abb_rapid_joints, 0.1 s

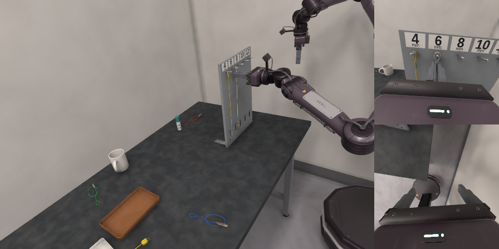R joints -28 146 45 101 -80 46 141, 467 -230 337, 0 0 -100, 0 -100 0, 110. L joints 56 42 -52 102 -1 -37 -118, 719 111 374, 97 -26 0, -26 -97 0, 3. Torso joints 679. Base. Camera 458 1138 736, 42 -76 -49, -90 -40 -16
T_ROB_R: MoveAbsJ [-27.8,146.1,44.8,100.9,-79.7,46.3,140.7], vmax, fine, tool0;
T_ROB_R: g_MoveTo 110.0;
T_ROB_L: MoveAbsJ [55.5,41.7,-51.8,102.3,-0.7,-37.1,-118.1], vmax, fine, tool0;
T_ROB_L: g_MoveTo 2.7;
Set_torso [678.8];
Set_base [0.0,0.0,0.0];

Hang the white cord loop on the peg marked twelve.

T_ROB_L: MoveAbsJ [54.6,43.5,-51.2,106.0,-1.1,-38.9,-117.2], vmax, fine, tool0;
T_ROB_L: g_MoveTo 0.0;
